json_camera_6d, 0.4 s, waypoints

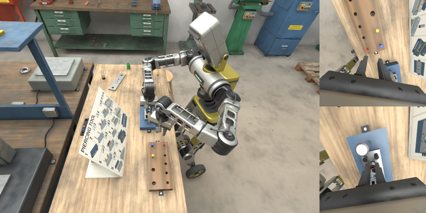R -71 34 1120, -6 69 72, -100 1 -9, 15. L 6 134 898, -5 69 72, -89 -35 27, 29. Base. Camera 921, 5 -68 -73
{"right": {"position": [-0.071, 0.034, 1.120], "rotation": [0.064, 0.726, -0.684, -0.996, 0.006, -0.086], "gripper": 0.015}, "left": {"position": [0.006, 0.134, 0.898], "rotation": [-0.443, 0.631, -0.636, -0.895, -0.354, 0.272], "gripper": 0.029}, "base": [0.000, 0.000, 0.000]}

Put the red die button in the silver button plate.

{"right": {"position": [-0.072, 0.039, 1.126], "rotation": [0.064, 0.726, -0.684, -0.996, 0.006, -0.086], "gripper": 0.000}, "left": {"position": [0.006, 0.134, 0.899], "rotation": [-0.443, 0.631, -0.636, -0.895, -0.354, 0.272], "gripper": 0.029}, "base": [0.000, 0.000, 0.000]}
